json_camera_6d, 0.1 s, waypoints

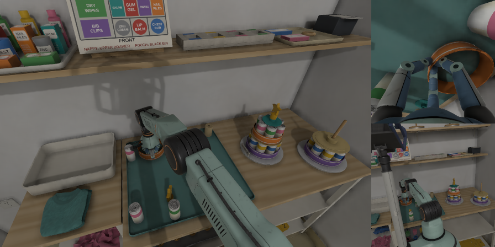R -172 163 899, 0 78 63, -26 -61 75, 0, tips 0 -9 147, 5 4 146, -6 4 146. Base. Camera 729, 0 -78 -63
{"arm": {"position": [-0.172, 0.163, 0.899], "rotation": [-0.966, 0.163, -0.201, -0.259, -0.605, 0.753], "gripper": 0.000, "thumb": [0.000, -0.009, 0.147], "index": [0.005, 0.004, 0.146], "middle": [-0.006, 0.004, 0.146]}, "base": [0.000, 0.000, 0.000]}

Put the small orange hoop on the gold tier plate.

{"arm": {"position": [-0.172, 0.163, 0.899], "rotation": [-0.966, 0.163, -0.201, -0.259, -0.606, 0.752], "gripper": 0.002, "thumb": [0.000, 0.005, 0.139], "index": [-0.011, -0.006, 0.135], "middle": [0.009, -0.005, 0.135]}, "base": [0.000, 0.000, 0.000]}
